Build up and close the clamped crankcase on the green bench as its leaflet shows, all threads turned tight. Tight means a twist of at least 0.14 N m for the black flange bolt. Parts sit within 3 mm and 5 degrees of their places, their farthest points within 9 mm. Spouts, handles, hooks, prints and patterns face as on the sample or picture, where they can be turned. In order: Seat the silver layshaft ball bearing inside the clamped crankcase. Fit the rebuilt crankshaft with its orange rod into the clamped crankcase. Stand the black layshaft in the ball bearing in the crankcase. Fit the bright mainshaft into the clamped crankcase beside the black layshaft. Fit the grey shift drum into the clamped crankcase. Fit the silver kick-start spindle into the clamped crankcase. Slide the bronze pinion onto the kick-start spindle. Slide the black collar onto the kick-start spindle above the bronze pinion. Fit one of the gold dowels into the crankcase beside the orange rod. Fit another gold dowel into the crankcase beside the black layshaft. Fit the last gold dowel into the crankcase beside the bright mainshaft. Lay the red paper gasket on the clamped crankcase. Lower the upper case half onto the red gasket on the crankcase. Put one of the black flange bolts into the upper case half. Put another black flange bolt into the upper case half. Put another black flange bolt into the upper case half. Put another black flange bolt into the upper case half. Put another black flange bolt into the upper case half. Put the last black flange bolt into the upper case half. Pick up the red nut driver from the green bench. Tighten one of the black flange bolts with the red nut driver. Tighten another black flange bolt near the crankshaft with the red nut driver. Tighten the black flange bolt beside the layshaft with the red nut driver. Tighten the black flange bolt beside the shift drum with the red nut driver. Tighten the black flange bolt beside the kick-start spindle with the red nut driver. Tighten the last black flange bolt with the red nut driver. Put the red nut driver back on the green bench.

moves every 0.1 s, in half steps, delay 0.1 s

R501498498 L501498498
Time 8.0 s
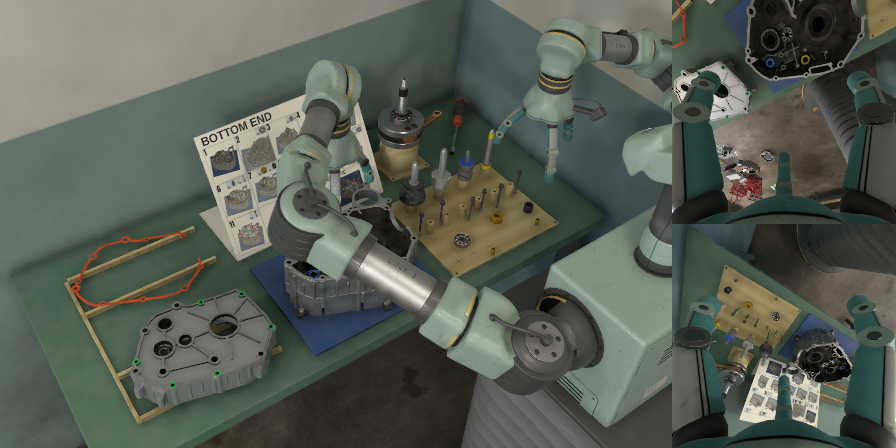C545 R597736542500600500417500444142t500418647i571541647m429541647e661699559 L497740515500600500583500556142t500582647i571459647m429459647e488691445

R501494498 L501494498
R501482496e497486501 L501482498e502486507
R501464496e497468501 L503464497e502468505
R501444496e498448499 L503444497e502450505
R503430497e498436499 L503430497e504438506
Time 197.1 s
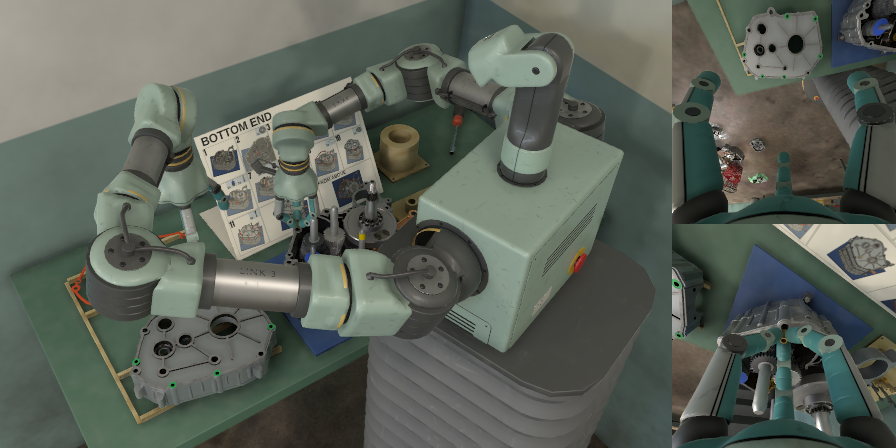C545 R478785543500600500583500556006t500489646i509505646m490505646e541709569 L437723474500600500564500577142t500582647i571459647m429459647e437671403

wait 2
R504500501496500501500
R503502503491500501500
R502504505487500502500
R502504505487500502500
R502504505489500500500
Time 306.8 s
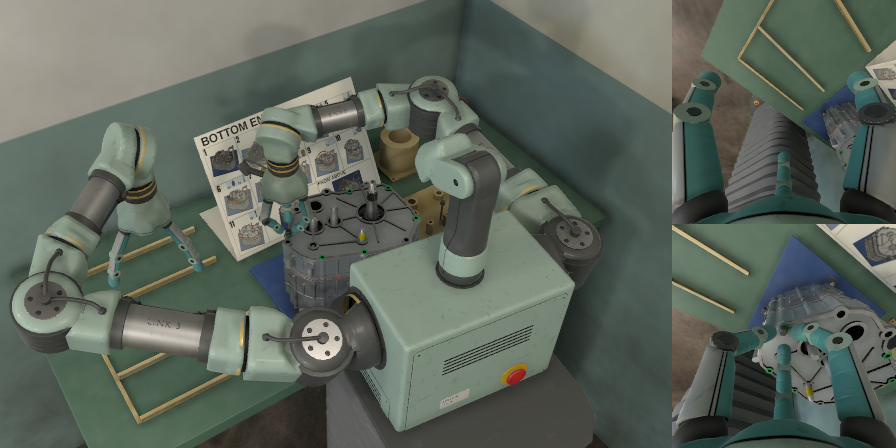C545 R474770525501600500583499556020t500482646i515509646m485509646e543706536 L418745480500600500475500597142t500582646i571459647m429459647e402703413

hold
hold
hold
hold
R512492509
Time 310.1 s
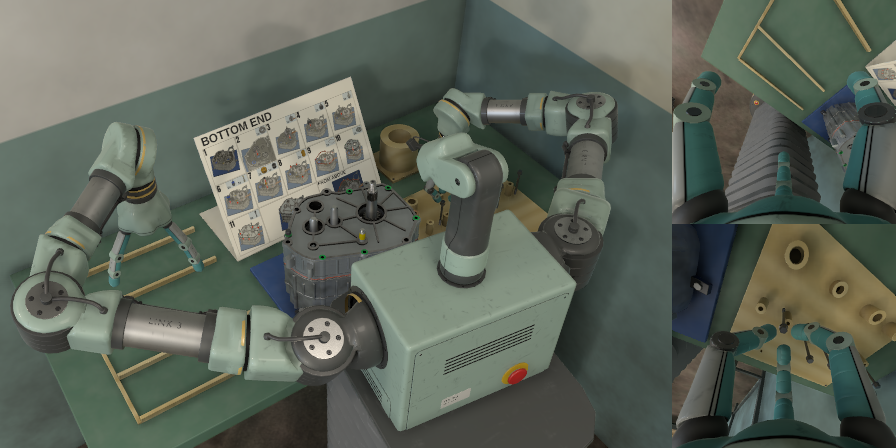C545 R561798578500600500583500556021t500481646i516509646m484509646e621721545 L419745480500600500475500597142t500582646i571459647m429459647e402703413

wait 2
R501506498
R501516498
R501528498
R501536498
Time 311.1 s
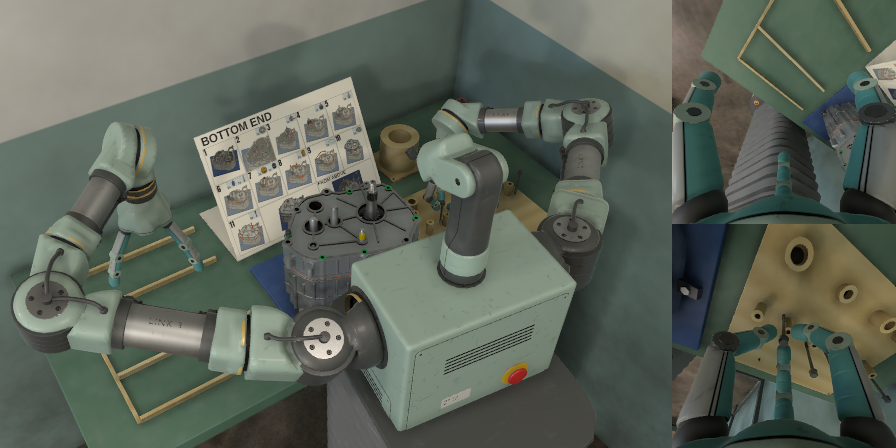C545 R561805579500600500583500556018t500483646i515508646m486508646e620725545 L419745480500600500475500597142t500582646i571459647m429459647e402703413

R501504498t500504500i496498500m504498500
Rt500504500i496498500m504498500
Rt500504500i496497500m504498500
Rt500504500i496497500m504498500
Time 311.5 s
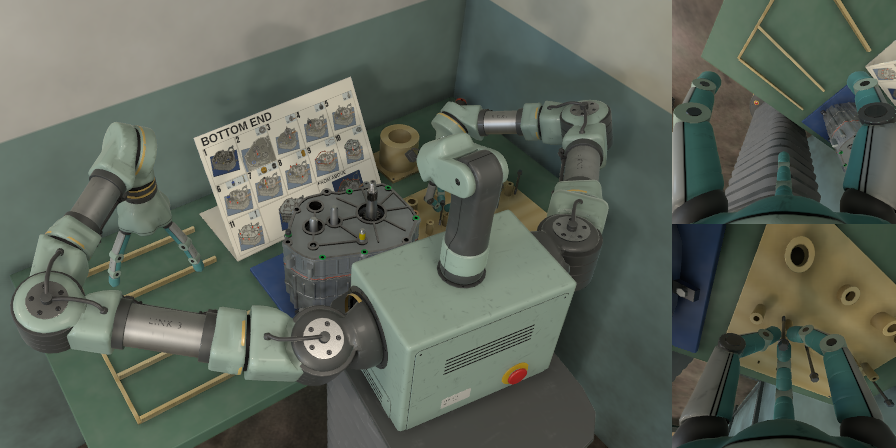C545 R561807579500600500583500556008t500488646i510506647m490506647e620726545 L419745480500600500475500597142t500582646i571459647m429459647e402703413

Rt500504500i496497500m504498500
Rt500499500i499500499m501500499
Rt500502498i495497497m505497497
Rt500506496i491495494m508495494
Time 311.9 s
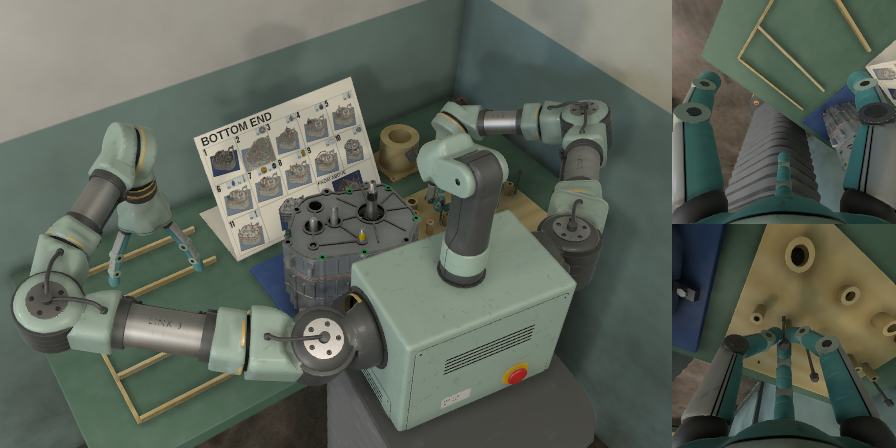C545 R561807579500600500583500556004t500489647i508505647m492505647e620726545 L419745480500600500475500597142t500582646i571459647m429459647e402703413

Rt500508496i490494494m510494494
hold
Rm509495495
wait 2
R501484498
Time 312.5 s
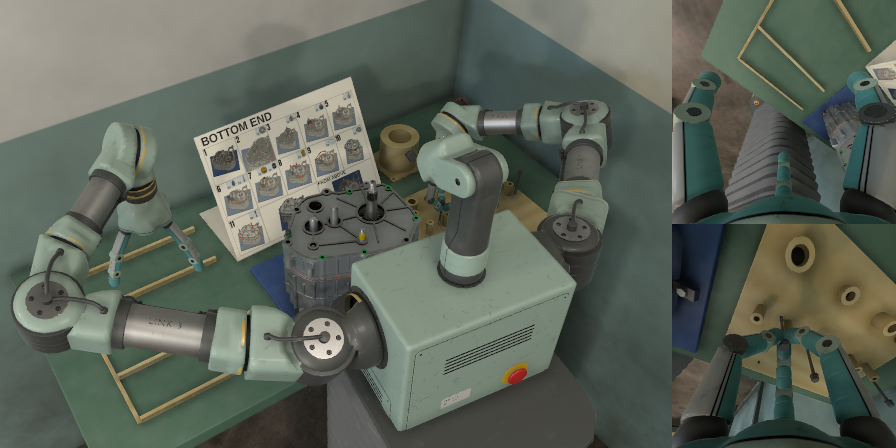C545 R561807579500600500583500556001t500491645i507504646m493504646e620726545 L419745480500600500475500597142t500582646i571459647m429459647e402703413

R501468496
R498436493
R493406485
R482382472
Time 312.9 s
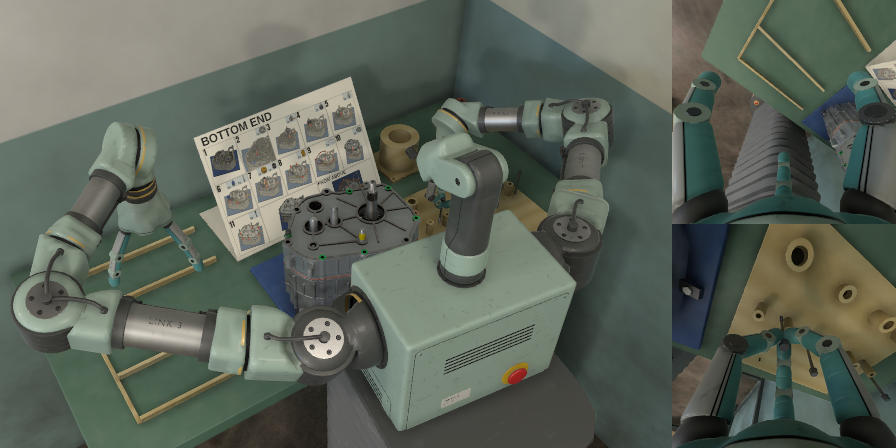C545 R561803578500600500583500556001t500491645i507504646m493504646e620724545 L419745480500600500475500597142t500582646i571459647m429459647e402703413

R474372454
R463372438
R453378425
R446386414
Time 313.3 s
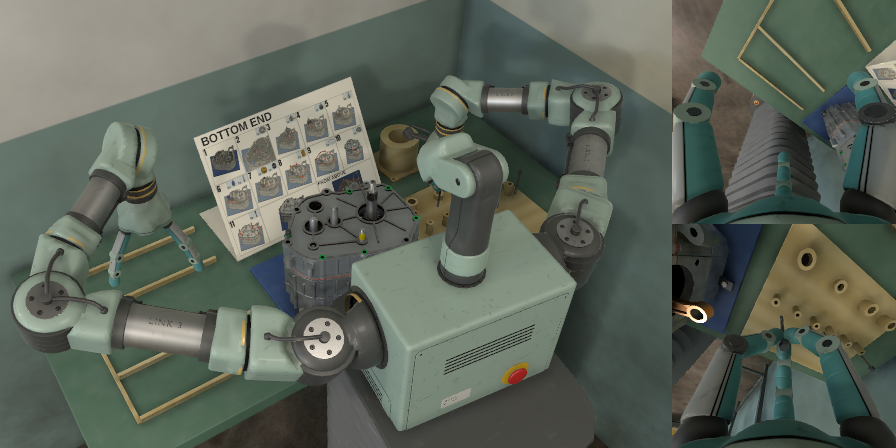C545 R557785573500600500583500556001t500491645i507504646m493504646e621714545 L419745480500600500475500597142t500582646i571459647m429459647e402703413

R442394409
R435402404
R431408403
R423414402
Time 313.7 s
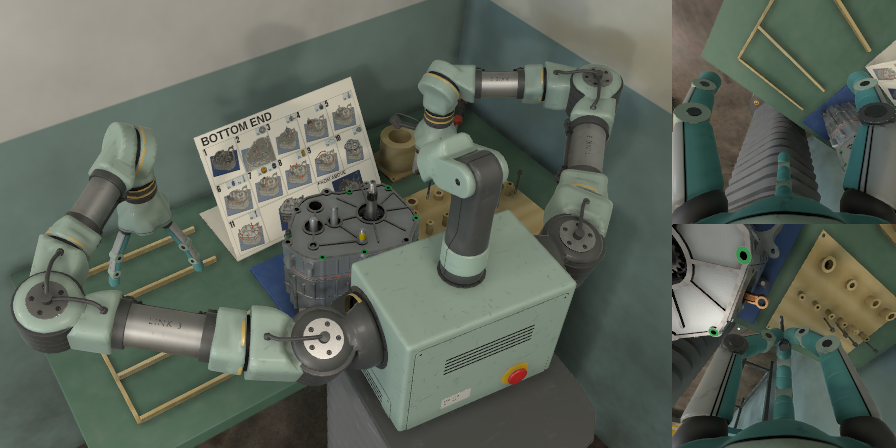C545 R548768559500600500583500556001t500491645i507504646m493504646e617704545 L419745480500600500475500597142t500582646i571459647m429459647e402703413

R418420402
R408430403
R400442406
R391456407
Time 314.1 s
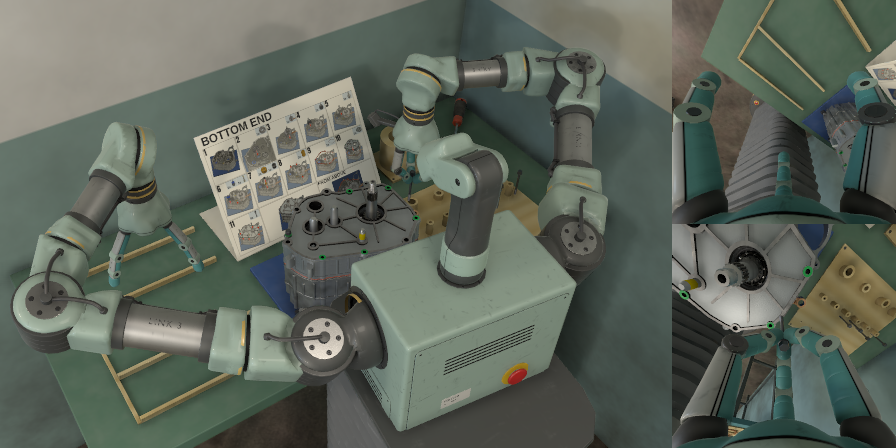C545 R533754543500600500583500556001t500491645i507504646m493504646e602695546 L419745480500600500475500597142t500582646i571459647m429459647e402703413

R386468410
R384480409
R383492406
R386502405
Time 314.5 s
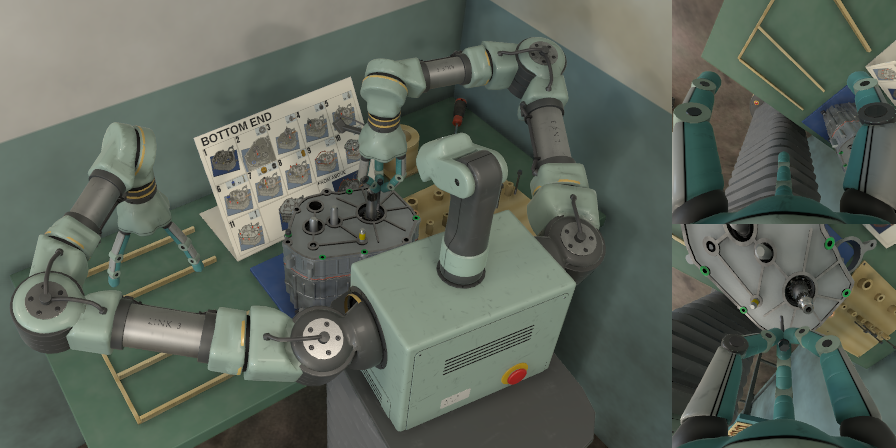C545 R518749530500600500583500556001t500491645i507504646m493504646e586692546 L418746480500600500475500597142t500582646i571459647m429459647e402703413

R387514406
R397530414
R412546426
R443550447
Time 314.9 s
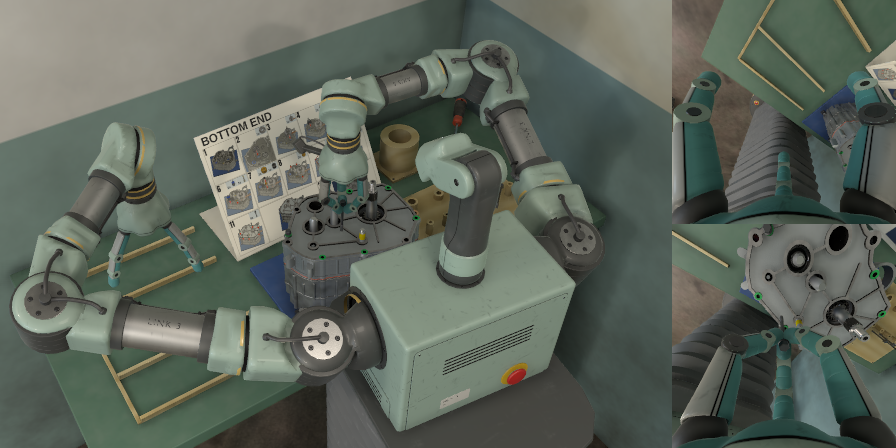C545 R498752514501600500583500556001t500491645i507504646m493504646e560694541 L418746480500600500475500597142t500582646i571459647m429459647e402703413

R470544470
R490530488
hold
R503506499
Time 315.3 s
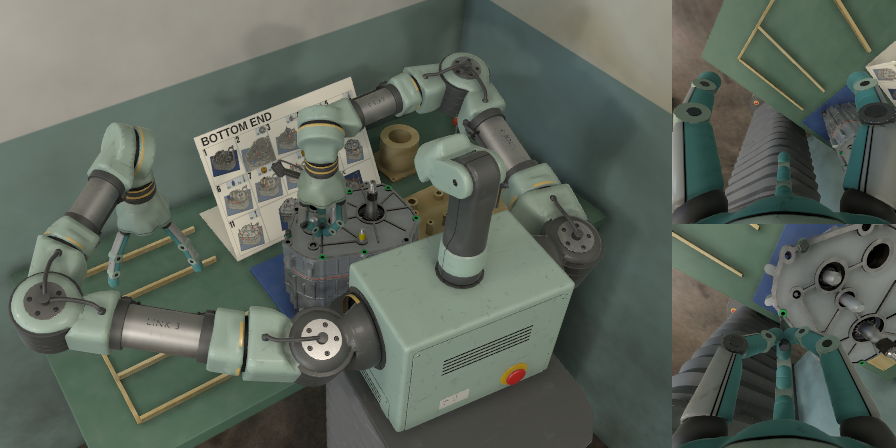C545 R492759509501600500583500556001t500491645i507504646m493504646e555697540 L418746480500600500475500597142t500582646i571459647m429459647e402703413

hold
hold
hold
R503498499
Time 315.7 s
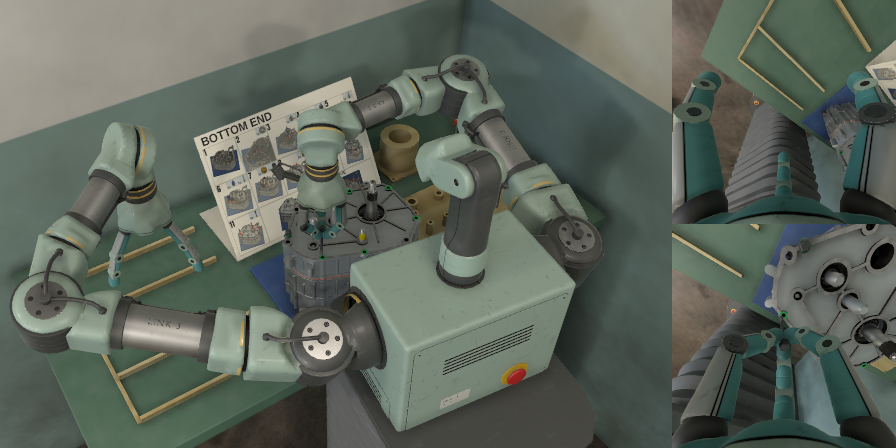C545 R492760509500600500583500556001t500491645i507504646m493504646e555698540 L418745480500600500475500597142t500582646i571459647m429459647e402703413

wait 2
R503502497505500498500
R503506497510500497500
R503510497510500495500
R503512497508500496500
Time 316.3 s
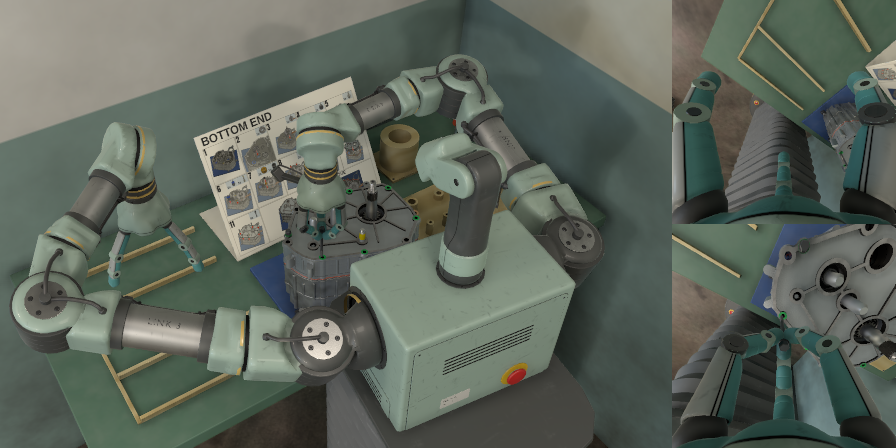C545 R492760509501600502583498556001t500491645i507504646m493504646e554698540 L418745480500600500475500597142t500582646i571459647m429459647e402703413

R505514498
R505512498
R504508499
hold
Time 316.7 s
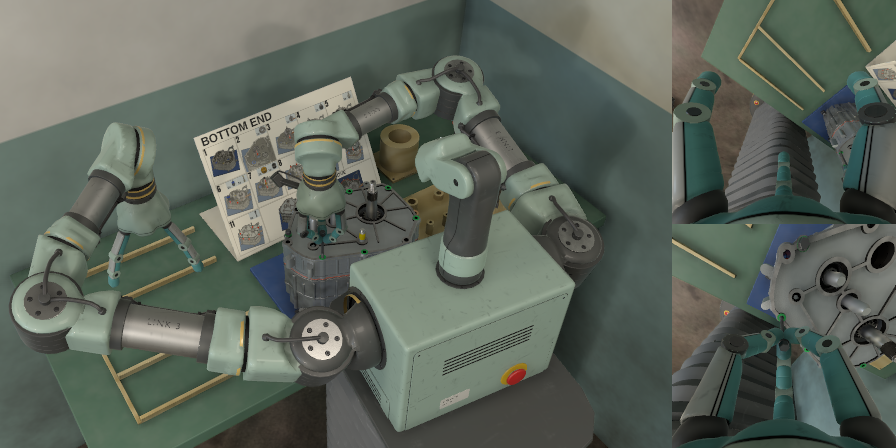C545 R492763509503600505583495556001t500491645i507504646m493504646e553698539 L418746480500600500475500597142t500582646i571459647m429459647e402703413

R503500499
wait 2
R503508499
R503520499
R503536499
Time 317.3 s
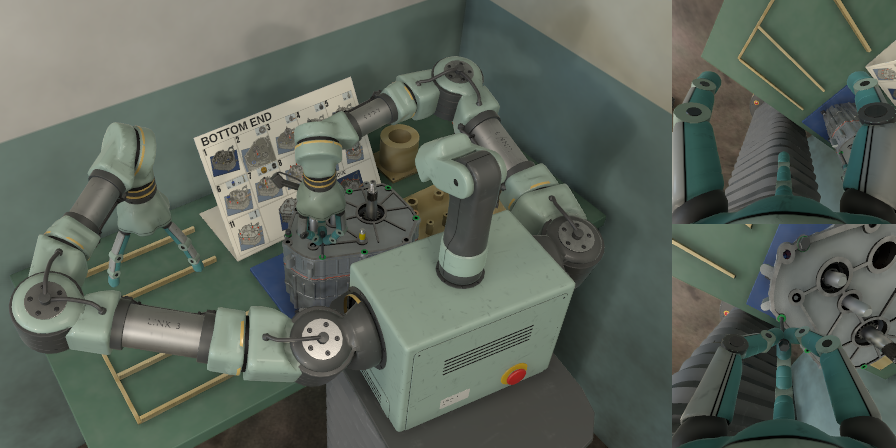C545 R492763509503600505583495556001t500491645i507504646m493504646e553698539 L418745480500600500475500597142t500582646i571459647m429459647e402703413

R503546499i491493494m508495495
R503544499
R503536499
R503526497
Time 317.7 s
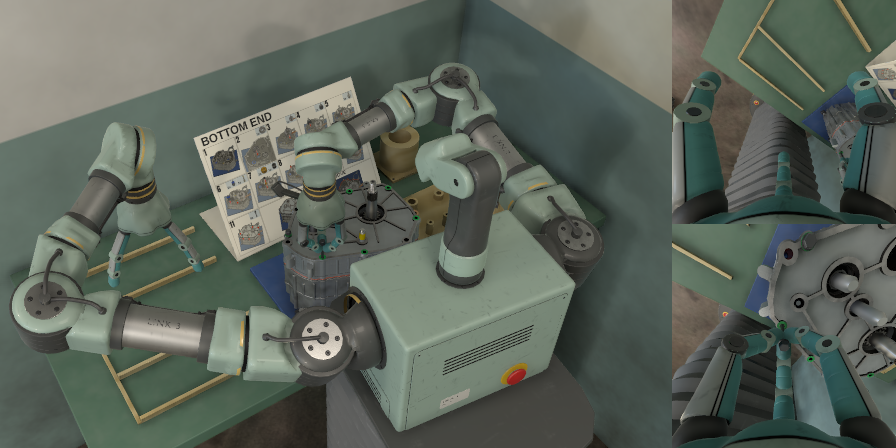C545 R492771509503600505583495556001t500491646i508503646m493504646e552704540 L418746480500600500475500597142t500582646i571459647m429459647e402703413

R505520498
hold
hold
Ri492496495m506496496
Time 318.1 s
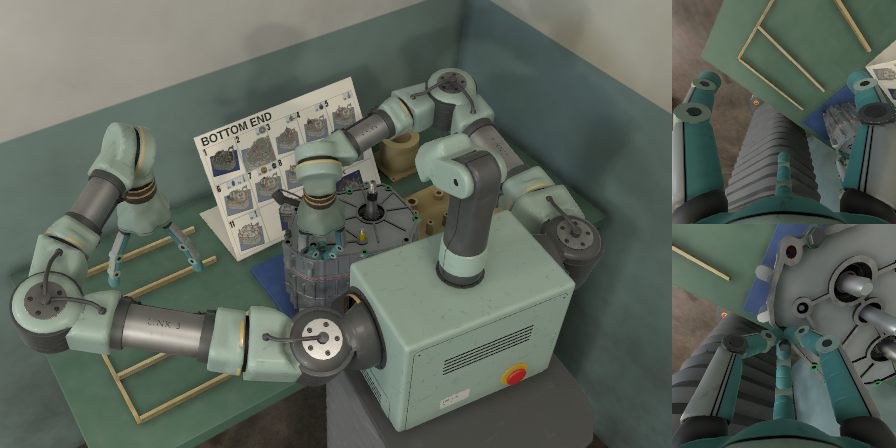C545 R492774509503600505583495556000t500492645i506502645m494503645e551705540 L418745480500600500475500597142t500582646i571459647m429459647e402703413

Ri492497496m507496496
R503498499
hold
Rt500502499i496499498m504497498
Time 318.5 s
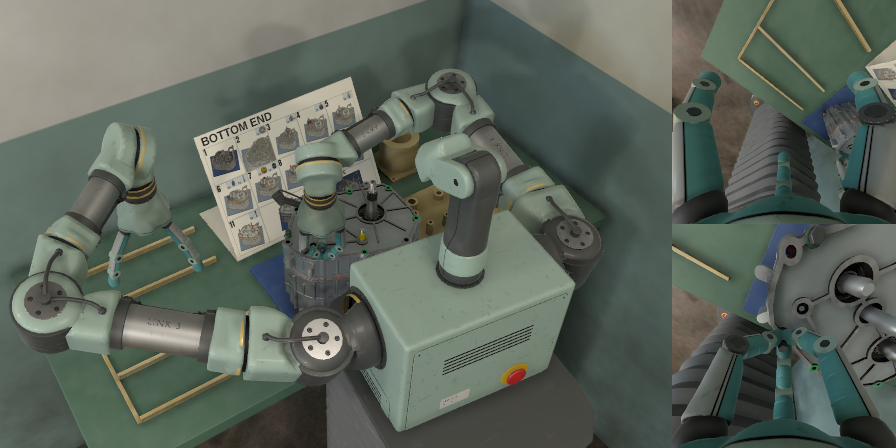C545 R492774509503600505583495556000t500493645i505501644m495503645e551706540 L418745480500600500475500597142t500582646i571459647m429459647e402703413

R503496499t500501499i498499499m502499499
R503494499t500500499i500500499m500500499
Rt500498500i502501500m498501500
R503492499t500497500i503502500m497501500
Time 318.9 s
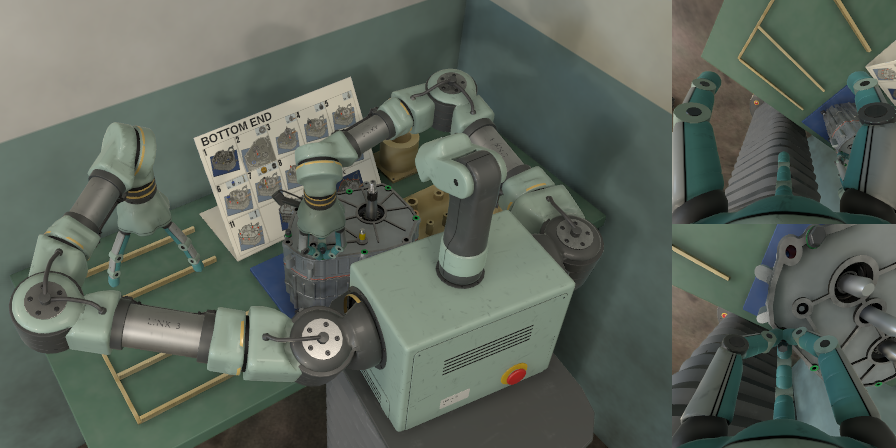C545 R492774509503600505583495556000t500491645i506502645m494504645e551705540 L418745480500600500475500597142t500582646i571459647m429459647e402703413

R503490499t500496500i503502500m496502500e498502499
R501484498t500493501i507505501m492504501e498500499
R501478498t500494501i507505501
R503474499t500496501
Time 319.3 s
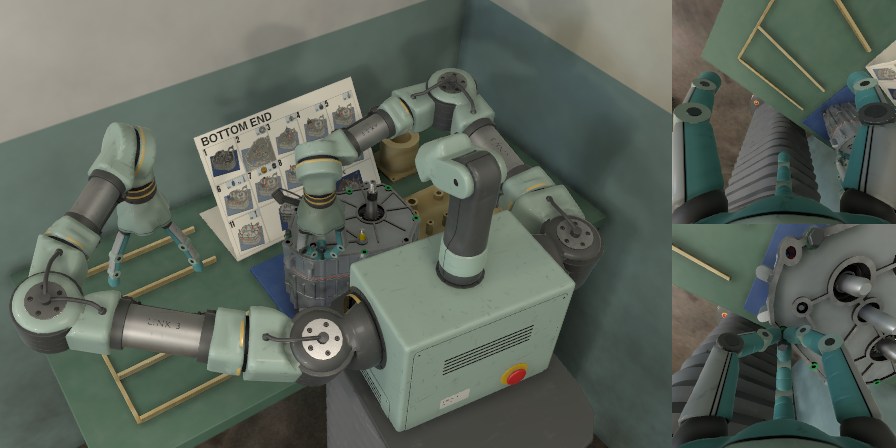C545 R492773509503600505583495556008t500487645i510504645m490506645e551705540 L418746480500600500475500597142t500582646i571459647m429459647e402703413

R503474499i503503501
R503478499
R503484499
hold
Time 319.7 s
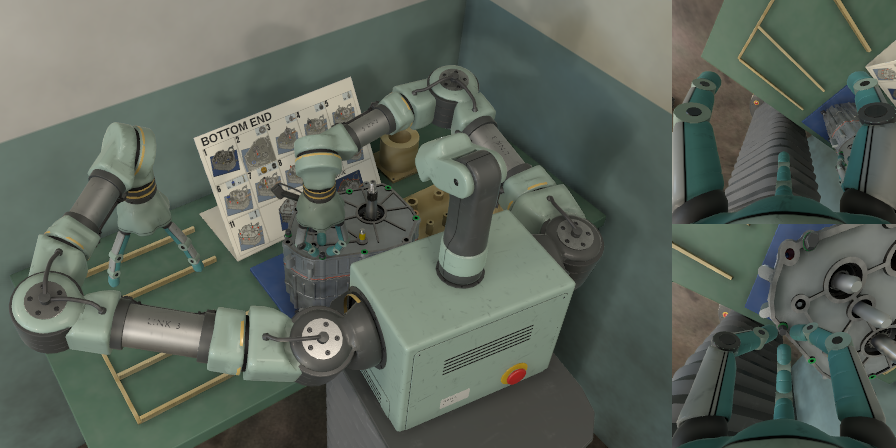C545 R492769509503600505583495556019t500483646i515509646m485509646e552703540 L418745480500600500475500597142t500582646i571459647m429459647e402703413

R503494499
hold
hold
R513494505
R527490514500502500500
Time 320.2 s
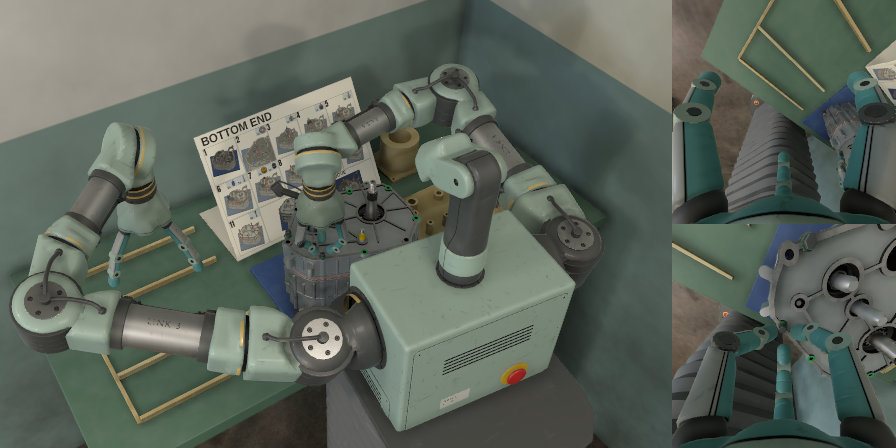C545 R492769509503600505583495556019t500483646i515509646m485509646e552703540 L418746480500600500475500597142t500582646i571459647m429459647e402703413

R556482529499506502500
R582476545499508502500
R607470558499512502500
R622470568499512502500
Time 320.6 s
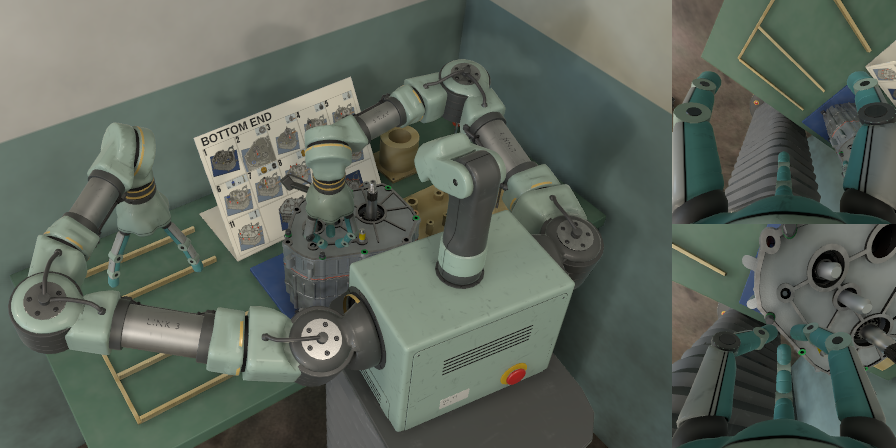C545 R498767513502600505584496554019t500483646i515509646m485509646e559701543 L418746480500600500475500597142t500582646i571459647m429459647e402703413

R628472574497512501500
R629478579497512501500
R626486582498512499500
R624494586498514499500
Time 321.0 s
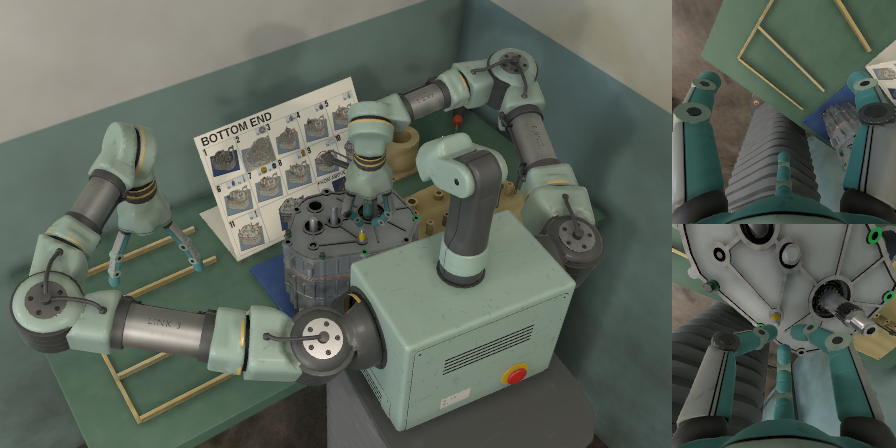C545 R519762526501600503588497548019t500483646i515509646m485509646e587699548 L419745480500600500475500597142t500582646i571459647m429459647e402703413

R621504589500514500500
R620512592497514501500
R616520596499512502500
R613526599497512501500t500499500i501500500m499500500
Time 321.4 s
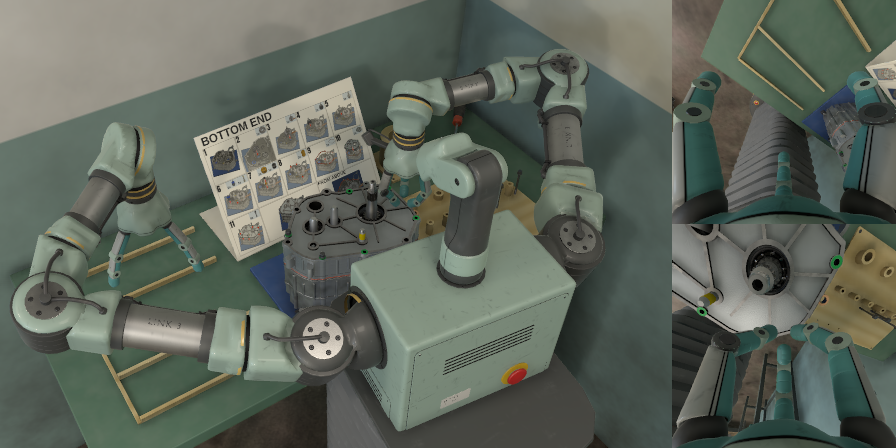C545 R537763540501600502591498541019t500483646i515509646m485509646e609701546 L418745480500600500475500597142t500582646i571459647m429459647e402703413

R611530600500512500500
R608534601500514500500
R608536601500514500500
R606540600500514500500
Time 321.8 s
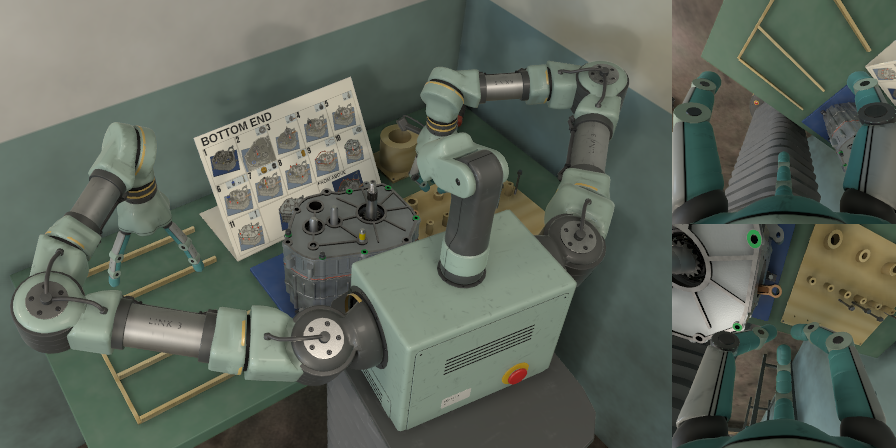C545 R552767554500600501593499536020t500482646i516509646m484509646e621704543 L419745480500600500475500597142t500582646i571459647m429459647e402703413

R604544601500512500500
R602550599498512499500
R594558594500512500500
R583566581500510500500
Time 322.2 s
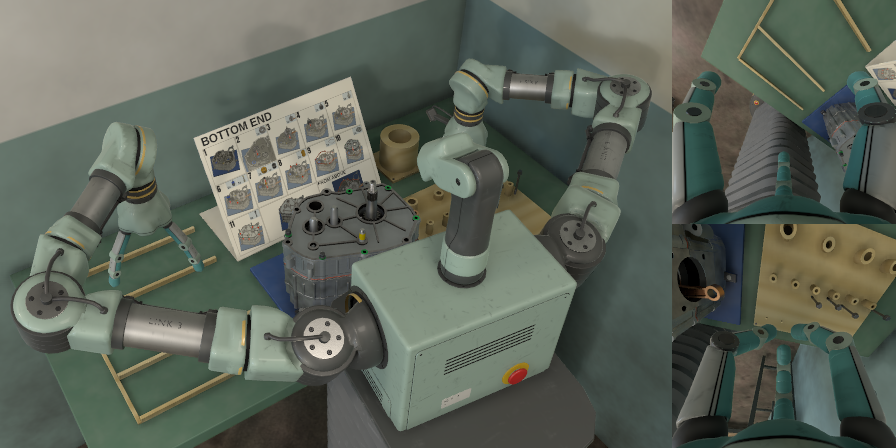C545 R570775572500600500596500528020t500482646i516509646m484509646e633710539 L419745480500600500475500597142t500582646i571459647m429459647e402703413

R560570558500508500500
R535572532
R517572512
R506572502
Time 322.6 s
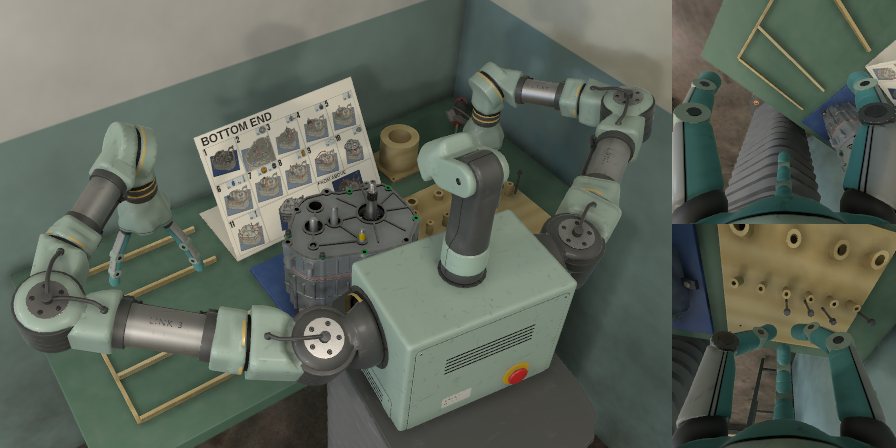C545 R579787581500600499597500524020t500482646i516509646m484509646e634716539 L419745480500600500475500597142t500582646i571459647m429459647e402703413

R503562499
R501550498
R501530498
R499516497
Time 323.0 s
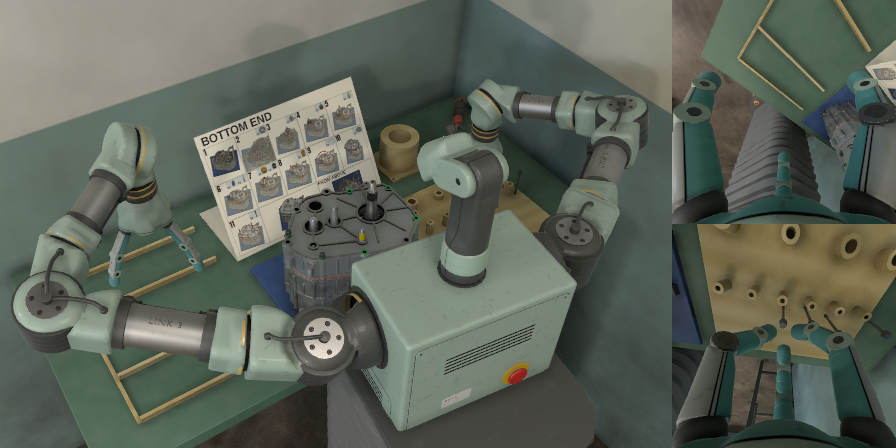C545 R579797582500600500597500524020t500482646i516509646m484509646e633720540 L419745480500600500475500597142t500582646i571459647m429459647e402703413

R499506497
hold
hold
hold
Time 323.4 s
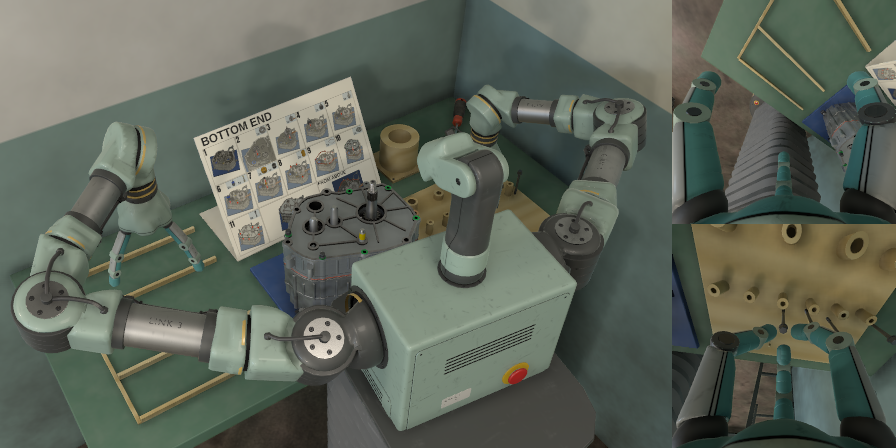C545 R579798582500600500597500524020t500482646i516509646m484509646e633721540 L419745480500600500475500597142t500582646i571459647m429459647e402703413

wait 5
R499506497
R499516497
R499530497
R501536498
R501536498
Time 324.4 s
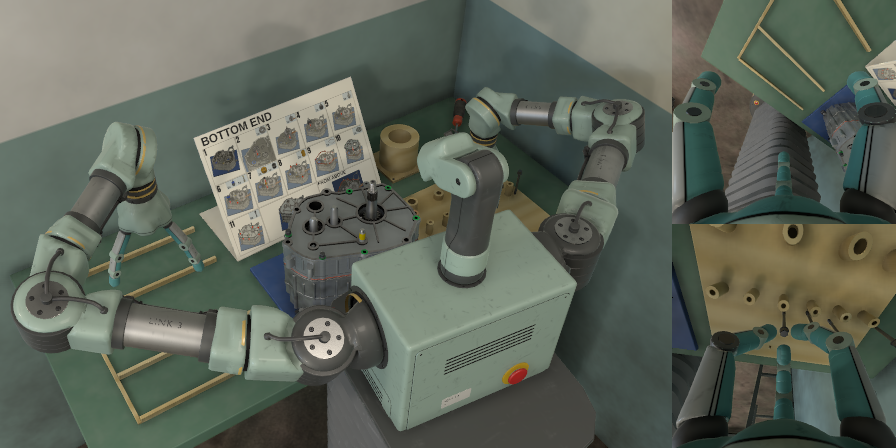C545 R579801582500600500597500524020t500482646i516509646m484509646e632722540 L419745480500600500475500597142t500582646i571459647m429459647e402703413

R501528498t500503500i497498500m503499500
R501518498t500504500i496498500m504498500
R501510498i496498500
Rt500504500i496498500m504498500
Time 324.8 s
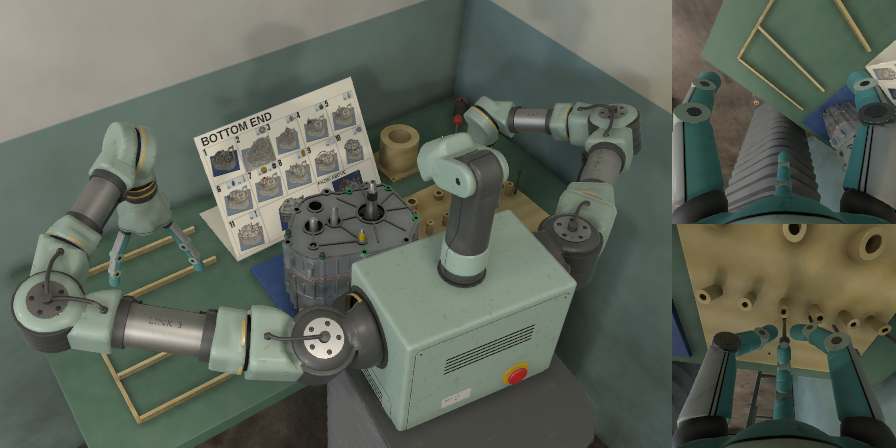C545 R579806582500600500597500524015t500485646i513507646m487508646e632725541 L419745480500600500475500597142t500582646i571459647m429459647e402703413

Rt500504500i496498500m504498500
Rt500504500i496498500m504498500
Rt500504500i496498500m504498500
Rt500504500i496498500m504498500
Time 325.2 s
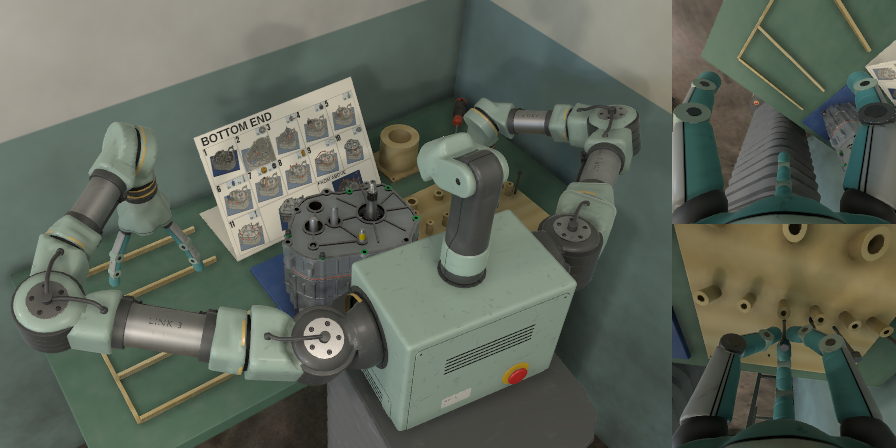C545 R578807582500600500597500524005t500489646i509505647m491505647e632725541 L419745480500600500475500597142t500582646i571459647m429459647e402703413

Rt500501500i499500500m501500500
Rt500502498i495497497m504497497
Rt500505496i491495494m509495494
Rt500507496i489494493m510494493
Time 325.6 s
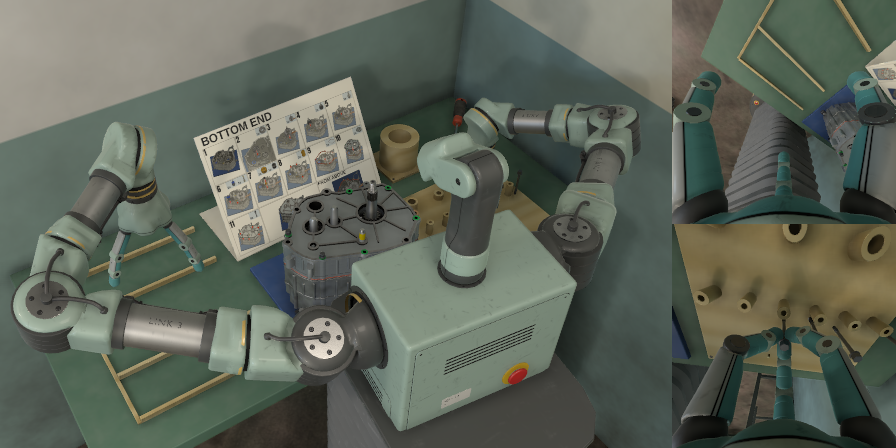C545 R578806582500600500597500524003t500490646i508505647m492505647e632725541 L419745480500600500475500597142t500582646i571459647m429459647e402703413

R501498498i490495494m509495494
Rm509495495
hold
hold
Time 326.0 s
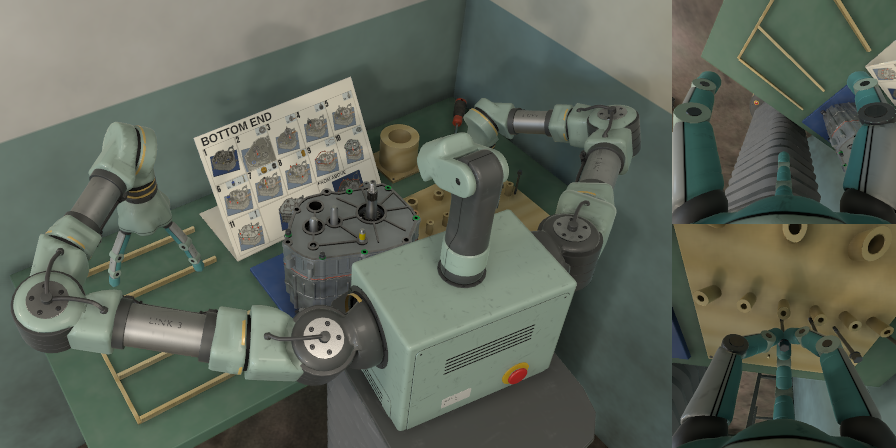C545 R579807582500600500597500524001t500491645i507504646m493504646e632725541 L419745480500600500475500597142t500582646i571459647m429459647e402703413

R501484498
R501468498
R501444498
R501424498
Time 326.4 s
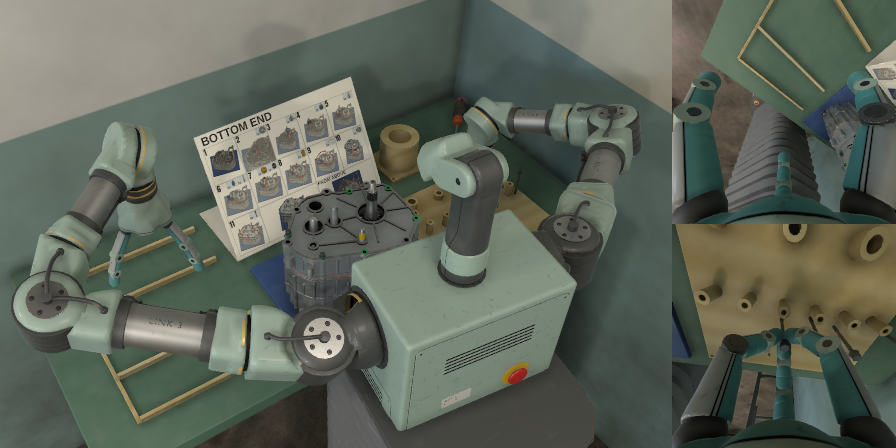C545 R578805582500600500597500524001t500491645i507504646m493504646e632724541 L419745480500600500475500597142t500582646i571459647m429459647e402703413

R499412496
R495404492
R476402472500504500500
R456402452500508500500
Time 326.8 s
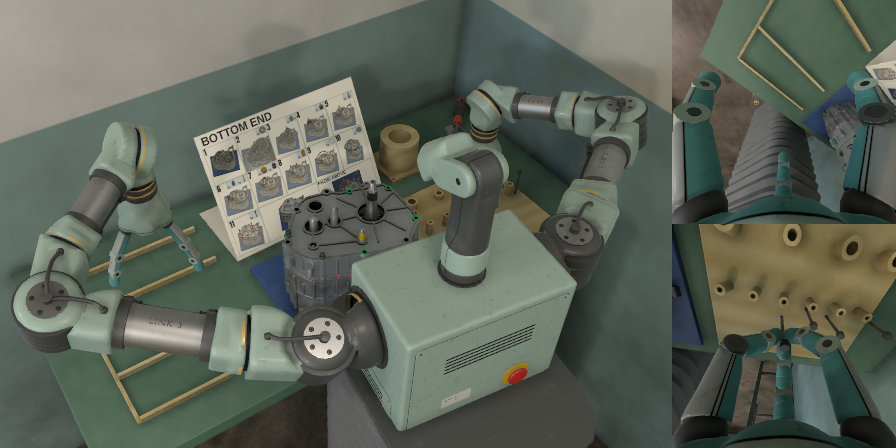C545 R578791581500600500597500524001t500491645i507504646m493504646e634716539 L419745480500600500475500597142t500582646i571459647m429459647e402703413

R434406429500514500500
R423412414500516500500
R415418407500518500500
R411424404500518500500
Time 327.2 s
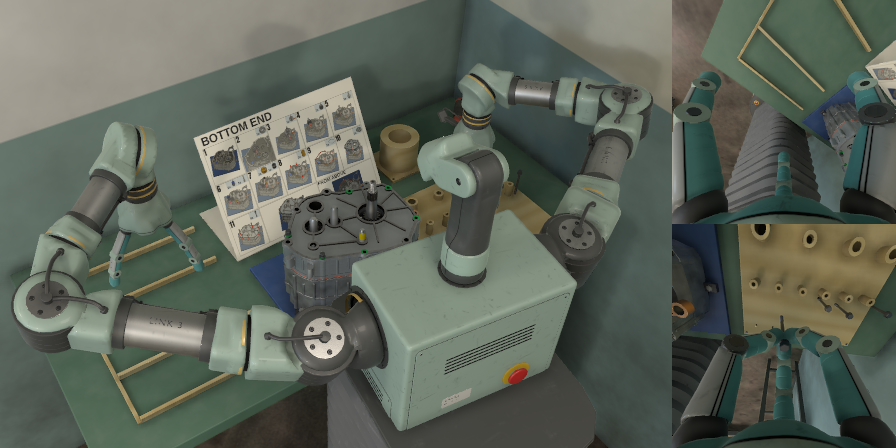C545 R568777571500600500598500518001t500491645i507504646m493504646e631710540 L419745480500600500475500597142t500582646i571459647m429459647e402703413

R410428401498518499500i491494495
R408428401498518499500
R408430401497518501500
R407432400499518502500
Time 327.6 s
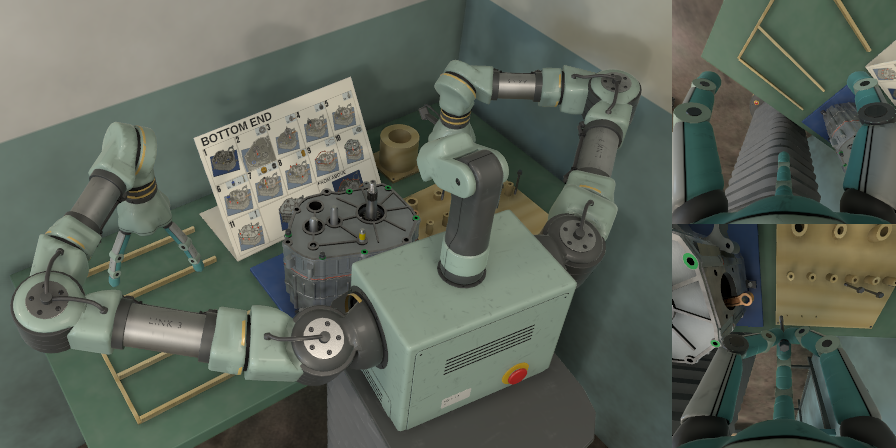C545 R556767558500600500600500509001t500491646i507504646m493504646e625706542 L419745480500600500475500597142t500582646i571459647m429459647e402703413

R405440399499518502500
R403448397500518500500
R402460394500518500500
R399468391500518500500
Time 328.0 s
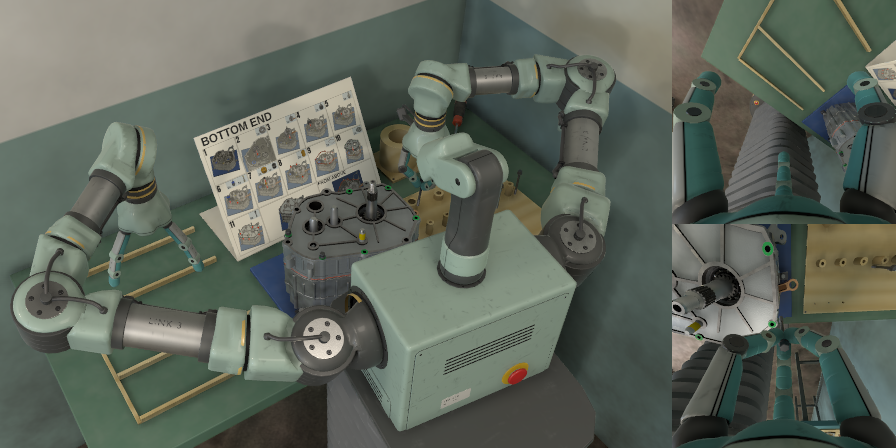C545 R539757541500600500600500498001t500491646i507504646m493504646e607700546 L419745480500600500475500597142t500582646i571459647m429459647e402703413

R399480391499518502500
R399490391497518501500
R405504397497516501500
R416516408498514499500
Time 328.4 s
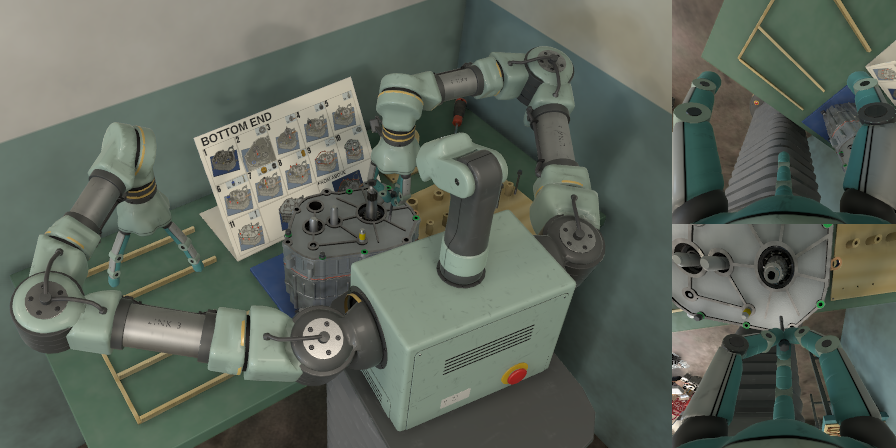C545 R524754526500600500599500490001t500491646i507504646m493504646e591698548 L418746480500600500475500597142t500582646i571459647m429459647e402703413

R441526434500510500500
R466530458
R488524481
R498516493499502502500
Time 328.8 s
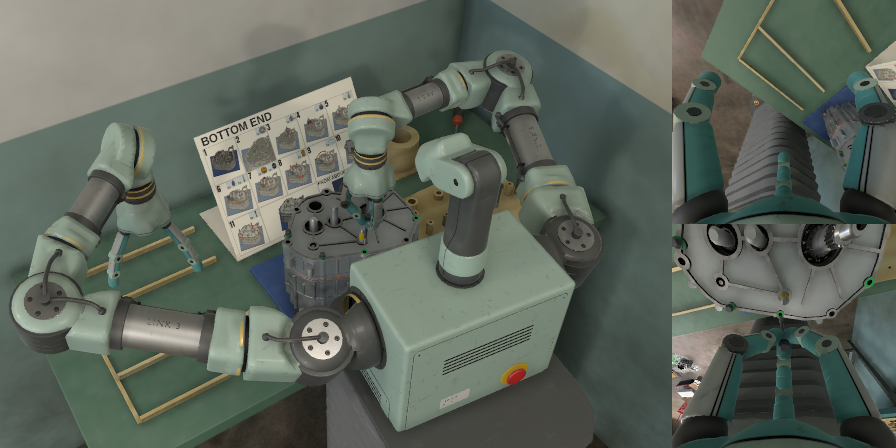C545 R513758514501600500599499483001t500491646i507504646m493504646e574701547 L418746480500600500475500597142t500582646i571459647m429459647e402703413

hold
hold
hold
hold
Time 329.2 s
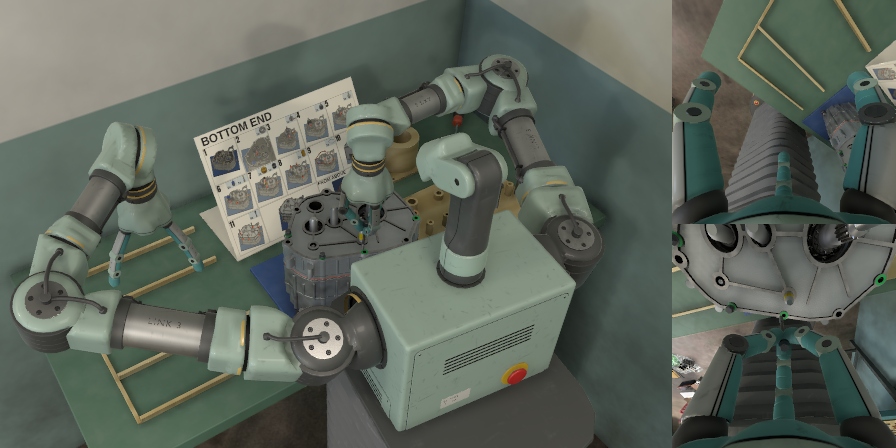C545 R513760513500600500598500483001t500491646i507504646m493504646e574702547 L419745480500600500476500597142t500582646i571459647m429459647e402703413

hold
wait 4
R505498498
hold
hold
